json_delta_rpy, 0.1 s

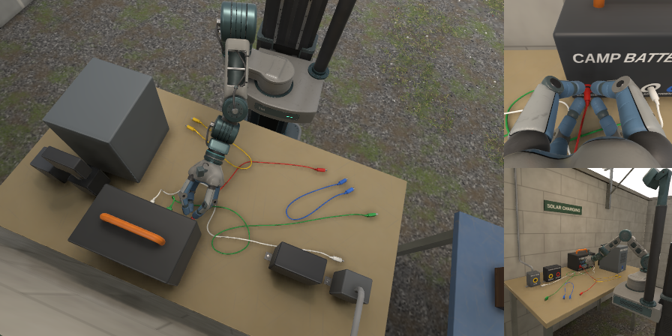R 655 -112 89, 86 -11 -50, -43 -66 -61, 21, tips 0 -20 157, 20 0 158, 0 21 158, -20 0 158. Base. Camera 858 53 922, -43 -4 -90, -27 96 9

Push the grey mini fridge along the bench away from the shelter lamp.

{"arm": {"position": {"x": -5.3, "y": -12.1, "z": 16.9}, "rotation": {"roll": -1.9, "pitch": 0.8, "yaw": -1.8}, "grip": 0.10, "thumb": {"thumb_x": 0.0, "thumb_y": -1.4, "thumb_z": -0.7}, "index": {"index_x": 2.4, "index_y": 0.0, "index_z": 0.0}, "middle": {"middle_x": 0.0, "middle_y": 1.4, "middle_z": 0.0}, "ring": {"ring_x": -1.7, "ring_y": 0.0, "ring_z": 0.0}}}
